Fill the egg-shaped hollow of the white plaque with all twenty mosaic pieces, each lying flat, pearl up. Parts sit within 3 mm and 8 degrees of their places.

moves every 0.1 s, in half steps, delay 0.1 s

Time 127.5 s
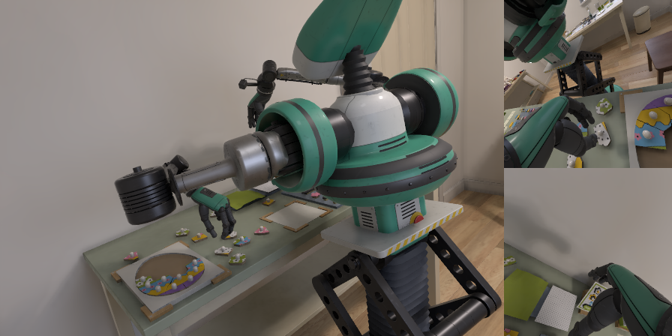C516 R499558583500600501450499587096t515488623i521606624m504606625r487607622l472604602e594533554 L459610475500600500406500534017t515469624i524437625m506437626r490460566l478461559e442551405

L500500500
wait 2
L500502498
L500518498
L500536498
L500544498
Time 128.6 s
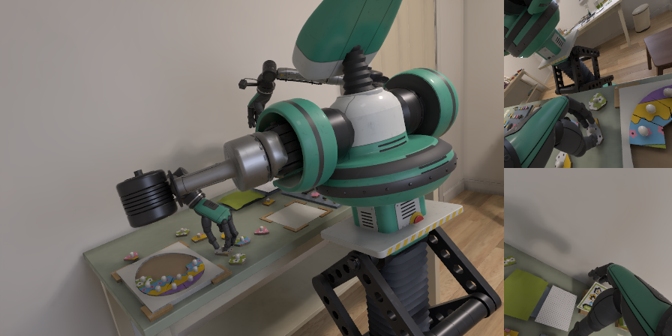C516 R499558583500600501450499587096t515488623i521606624m504606625r487607622l472604602e594533554 L459620474500600500406500534017t515469624i524437625m506437626r490460566l478461559e442553407

Lt500497500i500502500m500503500
Lt500495500i500504500m500505500
Li500504500m500505500
L500502500t500495500i500504500m500505500
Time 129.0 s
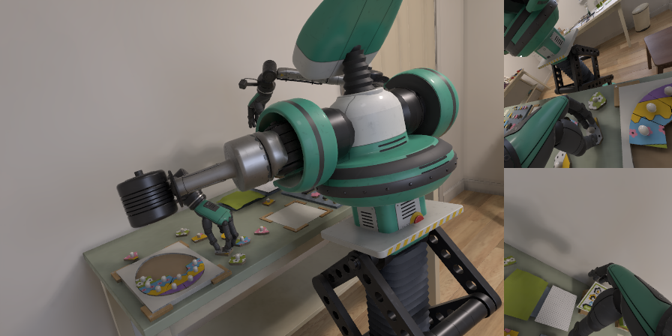C516 R499558583500600501450499587096t515488623i521606624m504606625r487607622l472604602e594533554 L459620474500600500406500534012t515467625i524440625m506440626r490460566l478461559e442553406

Lt500499499i500501500m500501499
Lt500496499i500501500m500502499r500500499l501500499
Lr500500497l501499498
L500498498
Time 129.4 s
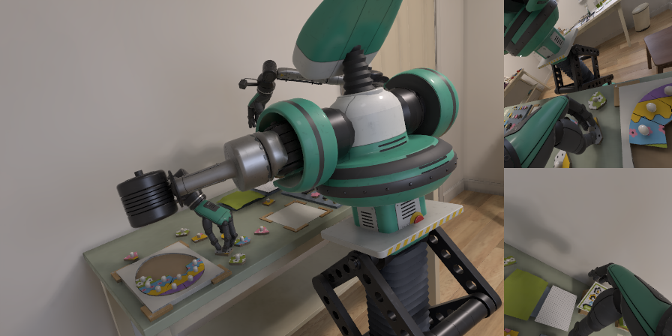C516 R499558583500600501450499587096t515488623i521606624m504606625r487607622l472604602e594533554 L459620474500600500406500534006t515464624i524442625m506443625r490460565l479461558e442553407

L500492498500498500500i499501499r500500497l500500498
L500480500500490500500t500497499i499502499m500502499r500499498l500500498
L497468503500478500500r500499498
L485458511500452500500
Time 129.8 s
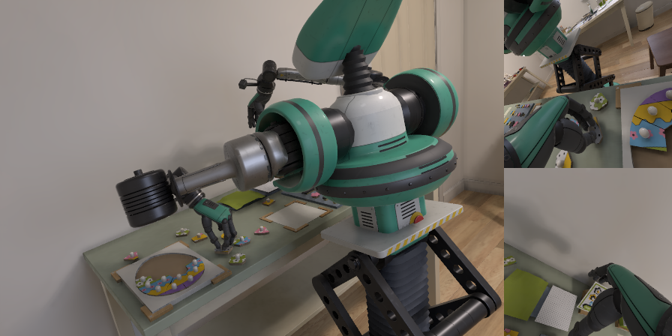C516 R499558583500600501450499587096t515488623i521606624m504606625r487607622l472604602e594533554 L459617475500600500404500527006t515463624i523442625m506443625r490459562l479460556e442552405

L473454519500428500500
L459460528500416500500
L451472534502412500500
L446484539502412502500
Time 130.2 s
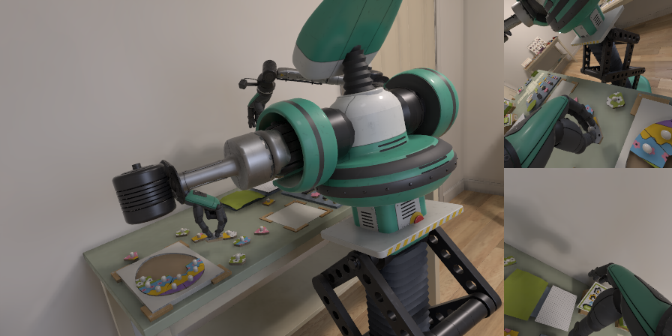C516 R499558583500600501450499587096t515488623i521606624m504606625r487607622l472604602e594533554 L452609480500600500404500472006t515464624i523442625m506443625r490459561l479460555e445547397

L444492541500412502500
L444498539500412500500
L443500536502410500500
L440500532502410502500
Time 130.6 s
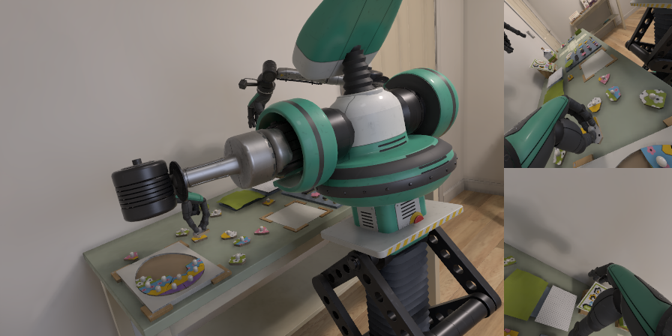C516 R499558583500600501450499587096t515488623i521606624m504606625r487607622l472604602e594533554 L440608488501600499439500421006t515464624i523442625m506443625r490459561l479460555e447544393

L437500525502412502500e511494480
L434500512502412502500e511492478
L434500500502412502500e516488473
L436496482501410504500e519482469
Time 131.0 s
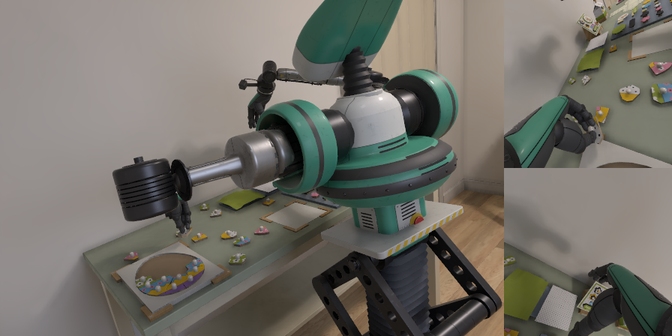C516 R499557583500600501450499586096t515488623i521606624m504606625r487607622l472604602e594533554 L427607491501600500497500400006t515464624i523442625m506443625r490459561l479460555e449542389

L447504464500412502500
L453498453502412502500
L461502444500412502500
L466500441500410502500
